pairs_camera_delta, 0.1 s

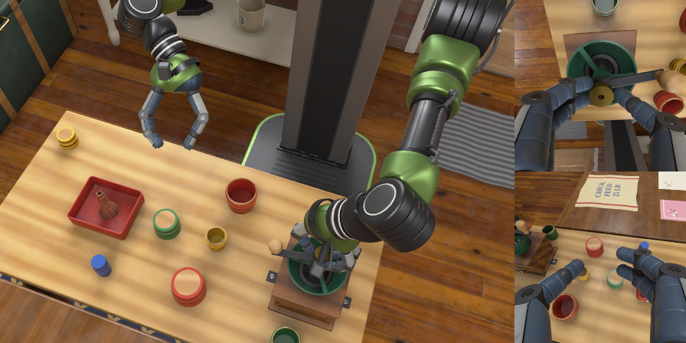R -152 -57 872, -7 99 8, -100 -7 1, 38, tips 0 -28 145, 12 27 146, -12 27 147. L 113 143 832, -2 51 86, -88 -41 23, 25, tips 0 24 145, 12 -17 146, -12 -18 146. Base. Camera 990, 3 -51 -86

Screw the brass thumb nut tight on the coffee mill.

R: position x=+0 y=+0 z=+0 grip=+1 thumb thumb_x=+0 thumb_y=+0 thumb_z=+0 index index_x=+0 index_y=+1 index_z=+0 middle middle_x=+0 middle_y=+0 middle_z=+0 | L: position x=+0 y=-1 z=+0 rotation rx=+1.0 ry=-19.3 rz=-31.3 grip=-1 thumb thumb_x=+0 thumb_y=-3 thumb_z=+0 index index_x=+0 index_y=-2 index_z=+0 middle middle_x=+0 middle_y=+0 middle_z=+0 | base forward=+0 left=+0 turn_left=+0.0
